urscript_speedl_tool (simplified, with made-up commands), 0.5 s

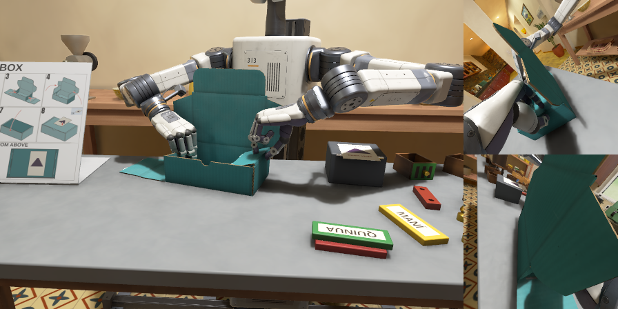R -100 259 755, 26 97 -1, 67 -18 -72, 0, tips 9 41 122, 17 49 125, 6 45 63, -10 43 56, -22 42 50. L 71 212 683, -30 95 12, 88 33 -34, 7, tips 16 -30 124, 16 -60 124, 7 -44 72, -10 -40 64, -22 -39 58. Base. Camera 287, 0 31 95, 100 -1 0

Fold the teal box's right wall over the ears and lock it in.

right: speedl(in_tool([0.000, 0.000, 0.000, 0.00, 0.00, 0.00]), a=5)
right: rq_move(254)
right: set_thumb([0.002, 0.001, -0.001])
right: set_index([0.000, 0.000, 0.000])
right: set_middle([0.000, 0.000, 0.000])
right: set_ring([0.000, 0.000, 0.000])
right: set_little([0.000, 0.000, 0.000])
left: speedl(in_tool([0.000, 0.001, 0.022, -0.48, 0.01, 0.00]), a=5)
left: rq_move(248)
left: set_thumb([-0.001, 0.018, 0.006])
left: set_index([-0.003, -0.016, 0.008])
left: set_middle([0.000, 0.000, -0.009])
left: set_ring([0.000, 0.000, -0.006])
left: set_little([0.000, -0.001, -0.005])
set_base([0.000, 0.000, 0.000])
